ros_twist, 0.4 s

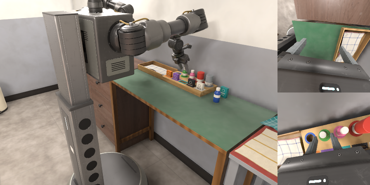R 643 -41 90, 48 0 -88, -1 -100 0, 42. L 437 317 167, 0 0 -100, 99 -16 1, 110. Base. Camera -369 -887 547, 53 72 -44, 80 -60 -2

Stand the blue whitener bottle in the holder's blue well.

right_twist: {linear: {x: -0.059, y: -0.017, z: 0.073}, angular: {x: -0.01, y: 0.01, z: 0.00}}
right_gripper: {position: 0.052}
left_twist: {linear: {x: 0.000, y: 0.000, z: 0.000}, angular: {x: 0.00, y: 0.00, z: 0.00}}
left_gripper: {position: 0.110}
cmd_vel: {linear: {x: 0.000, y: 0.000}, angular: {z: 0.000}}
